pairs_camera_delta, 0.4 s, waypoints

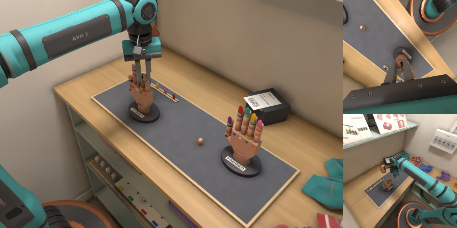R -88 -122 946, 1 76 65, -98 14 -15, 17. Camera 1604, 0 -75 -66

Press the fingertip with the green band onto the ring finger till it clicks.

position x=-10 y=-50 z=+31 rotation rx=+0.0 ry=-19.1 rz=-16.5 grip=-17
